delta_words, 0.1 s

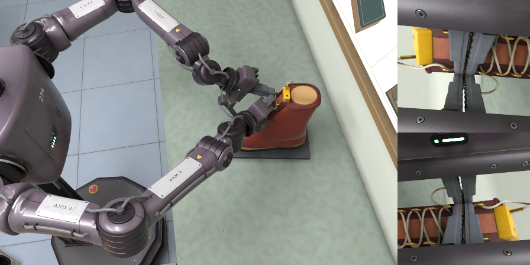R 140 868 617, 59 31 75, 49 -87 -3, 3. L 143 869 645, 87 49 0, -49 87 2, 3. Base. Camera 1103, -7 86 51, 100 8 0

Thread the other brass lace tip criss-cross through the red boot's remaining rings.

R right 1 tipaway 0 open 1 L right 0 close 3 B500500500
